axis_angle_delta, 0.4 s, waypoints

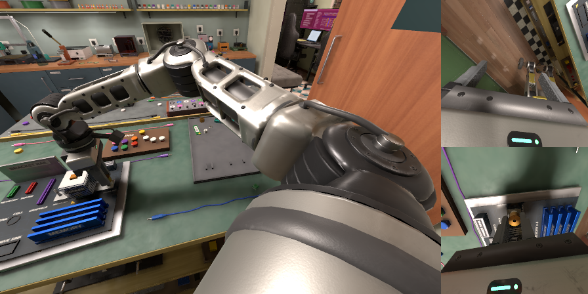R 536 -125 71, 0 0 -100, -87 49 0, 23. L 380 384 317, 0 0 -100, 0 -100 0, 110. Base. Head -55 40. Camera 89 -70 438, 44 -63 -64, -82 -57 0

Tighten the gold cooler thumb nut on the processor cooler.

right position: 0.0 0.0 0.0; gripper: 3.8
left position: 0.0 0.0 0.0
